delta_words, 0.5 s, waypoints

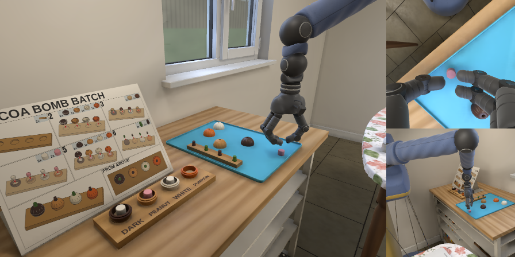R 307 361 761, 0 100 0, -99 0 -10, 18, tips 0 -21 159, 15 19 160, -15 19 160. Base. Camera 415, -1 37 93, 100 1 0

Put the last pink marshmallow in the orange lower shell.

R down 33 near 1 tipaway 0 open 1t500500500i500500500m500499500 B500500500
